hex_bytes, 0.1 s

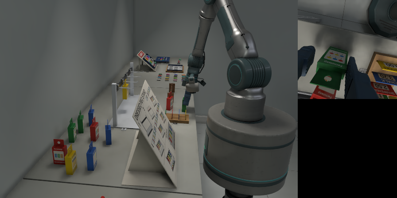R 219 552 1453, -15 99 3, -21 0 -98, 63. Base. Camera 611, 0 34 94, 100 -1 0

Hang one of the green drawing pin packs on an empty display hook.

8017FB8078008008004CC800800800
